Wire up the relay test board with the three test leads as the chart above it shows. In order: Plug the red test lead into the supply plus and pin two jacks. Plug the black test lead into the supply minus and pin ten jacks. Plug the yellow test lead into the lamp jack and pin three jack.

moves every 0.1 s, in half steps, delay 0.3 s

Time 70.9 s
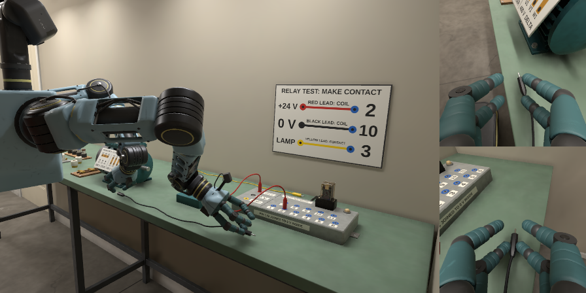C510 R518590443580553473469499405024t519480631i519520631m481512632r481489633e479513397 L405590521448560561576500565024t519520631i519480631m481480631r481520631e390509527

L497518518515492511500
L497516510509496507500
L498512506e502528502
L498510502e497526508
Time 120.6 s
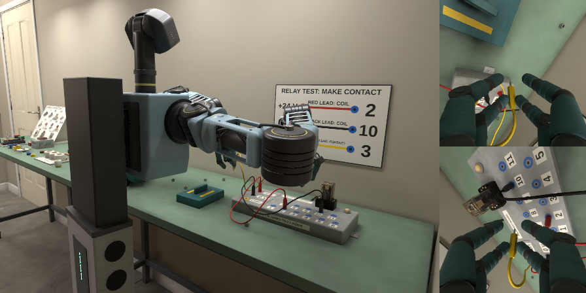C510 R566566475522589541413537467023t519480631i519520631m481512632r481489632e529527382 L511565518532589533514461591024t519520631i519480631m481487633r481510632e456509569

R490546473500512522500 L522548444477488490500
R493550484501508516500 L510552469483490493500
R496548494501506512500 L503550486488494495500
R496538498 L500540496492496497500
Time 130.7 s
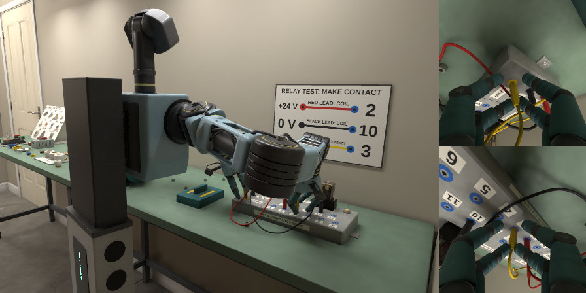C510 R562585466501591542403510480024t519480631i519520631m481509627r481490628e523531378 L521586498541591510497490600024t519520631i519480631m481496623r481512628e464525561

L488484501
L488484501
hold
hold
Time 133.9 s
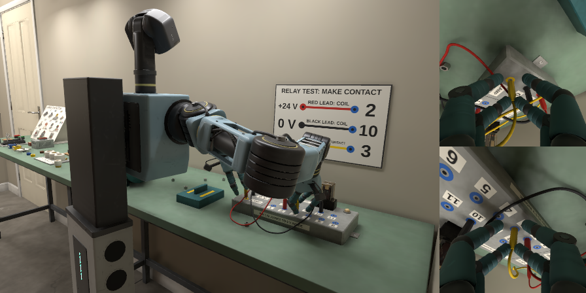C510 R562585467501591542403510480024t519480631i519520631m481509627r481490628e522531378 L519583499539592510497491600025t519520631i519479631m481491628r481509628e463524561

hold
hold
L498500500
L498508500
L498516500
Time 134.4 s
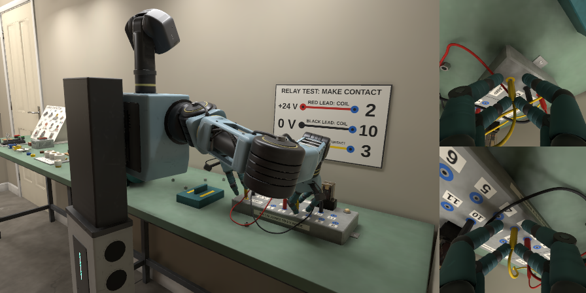C510 R562585466501591542403510480024t519480631i519520631m481509627r481490628e522531378 L519583499539592510497491600025t519520631i519479631m481492628r481509628e463524561

L496522500
L496526500
R498498500 L496530500e504504494
L496532500e504506494
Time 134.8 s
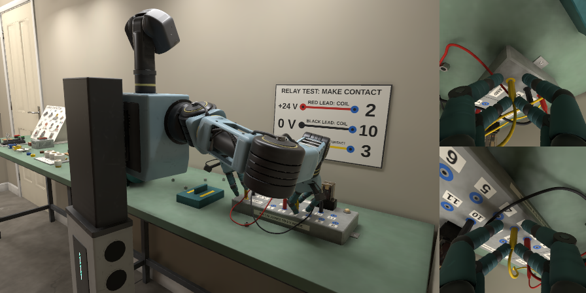C510 R562585466501591542403510480024t519480631i519520631m481509627r481490628e522531378 L519583499539592510497491600025t519520631i519479631m481492628r481509628e463525561

hold
hold
L494518502
L494508502
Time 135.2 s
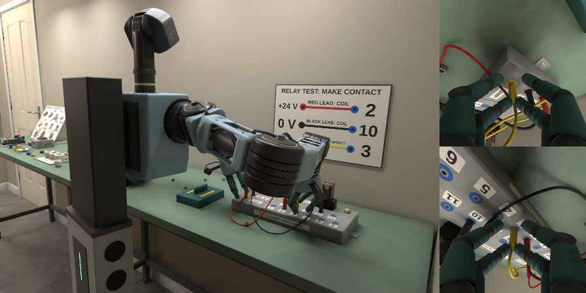C510 R562585466501591542403510480024t519480631i519520631m481509627r481490628e522531378 L519585498541591510497491600025t519520631i519479631m481493626r481510627e463525561

L494500502
L494494502
L494494502
hold
hold
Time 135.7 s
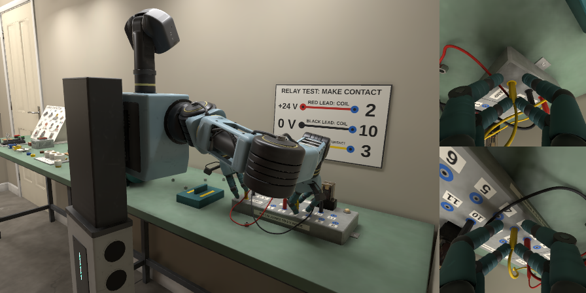C510 R562585466501591542403510480024t519480631i519520631m481509627r481490628e522531378 L519585498540591510497491600025t519520631i519479631m481493626r481510627e463524561

Lm500520489
hold
Rm500504502r500497501 Lm500497502r500502501
Rm500515505r500486504 Lm500484505r500514504
Rm500517505r500485504 Lm500482505r500516504
Rr500488503 Lr500512503
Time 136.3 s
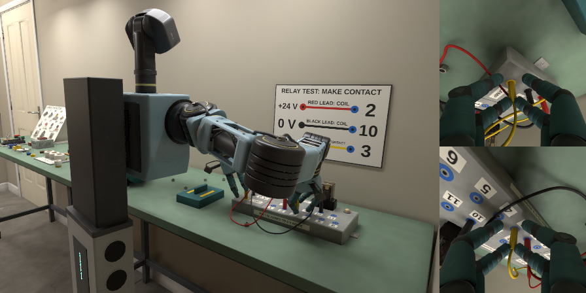C510 R562585466500591542403510480024t519480631i519520631m481509627r481490628e522531378 L519585499539592510497491600025t519520631i519479631m481492627r481509628e463524561

R498498498m500503500r500497501 L498498500m500497501r500503501
R498494496m500497499r500502500 L496494498m500503499r500498499
R497490492 L490490499m500504499r500497499
R497482484 L482482497
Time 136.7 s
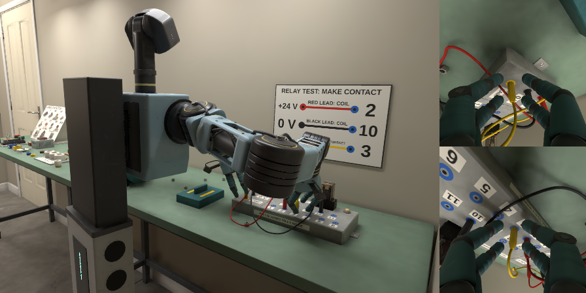C510 R562585467501591542403510480024t519480631i519520631m481523632r481478632e522531378 L519584499539592510497491600025t519520631i519479631m481477632r481523632e463524561

R498472476502500500500e477516492 L476472500
R503458464504500500500e467522488 L472460502500500498500
R509448451506500500500 L471448508502500496500
R514440441508500499500 L471440514503500492500
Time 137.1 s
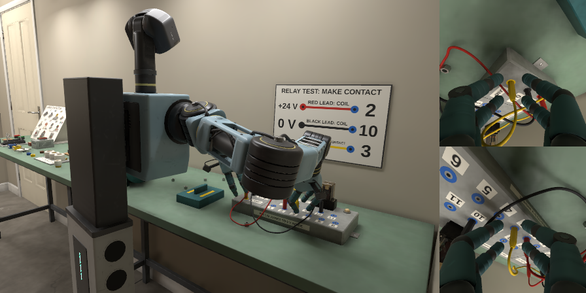C510 R562583465501591542403510480024t519480631i519520631m481521631r481479632e521532377 L518583498539592510497491600025t519520631i519479631m481479631r481521631e463523561

R519434434510500499500 L473434522503500490500
R523432432510500501500e472522494 L476432528503498488500
R523430432512500501500e480518497 L476432532503498488500
R522436438510500501500e488514499 L480438529503500490500
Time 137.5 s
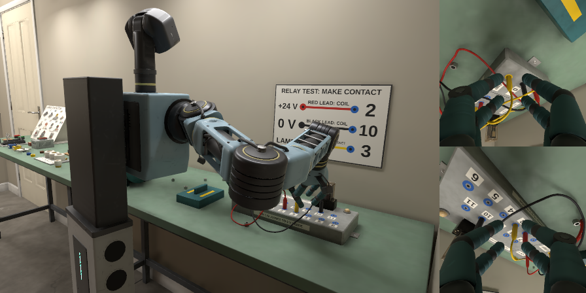C510 R564575457501589545403511481024t519480631i519520631m481521631r481479632e514536375 L513575499541591510497490599025t519520631i519480631m481479631r481521631e461519564

R518444447510500499500 L482446523503500492500
R513460461 L487460517504500494500
R508472473504500500500 L491472511502500496500
R503486486 L494486506
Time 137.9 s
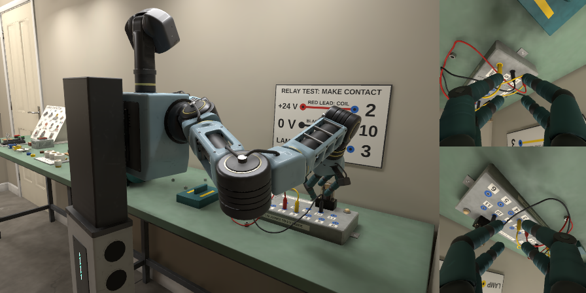C510 R568563446501586552402512482024t519480631i519520631m481521631r481479632e509539374 L510563505547587512496489599025t519520631i519480631m481479631r481521631e456514569

R502492494 L496494504500500498500
hold
R498498500
hold
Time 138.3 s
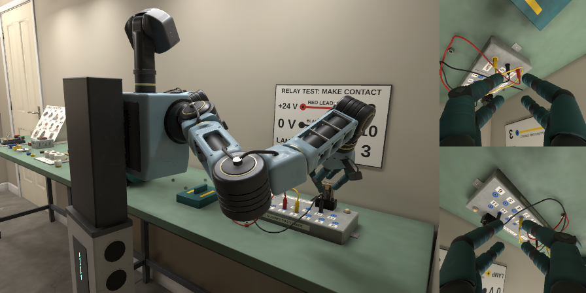C510 R571558440501584555402513482024t519480631i519520631m481521631r481479632e509539374 L508557507550586513496488599025t519520631i519480631m481479631r481521631e454512572

hold
hold
hold
hold
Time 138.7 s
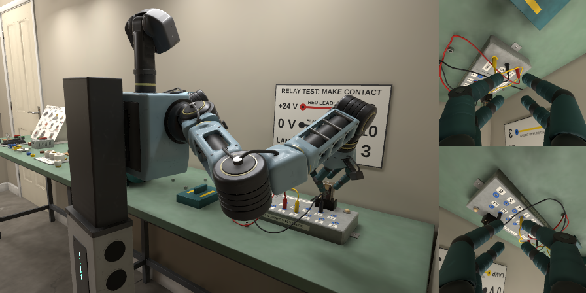C510 R571557440501584554402513482024t519480631i519520631m481521631r481479632e509539374 L508557507550585513495488599025t519520631i519480631m481479631r481521631e454512572

hold
hold
hold
hold
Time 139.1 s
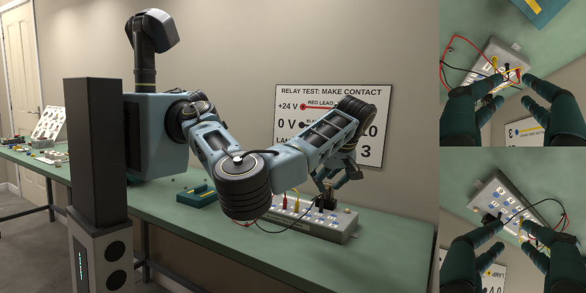C510 R571557440501584554402513482024t519480631i519520631m481521631r481479632e509539374 L508557507550585513495488599025t519520631i519480631m481479631r481521631e454512572

hold
hold
hold
hold
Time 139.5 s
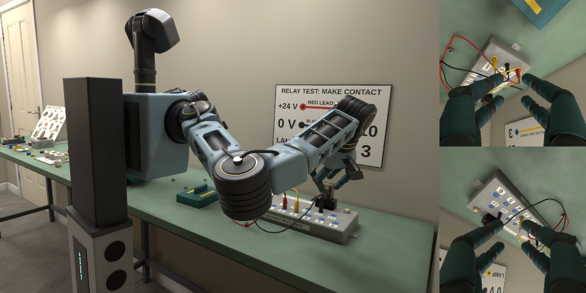C510 R571557440501584554402513482024t519480631i519520631m481521631r481479632e509539374 L508557507550585513495488599025t519520631i519480631m481479631r481521631e454512572

done
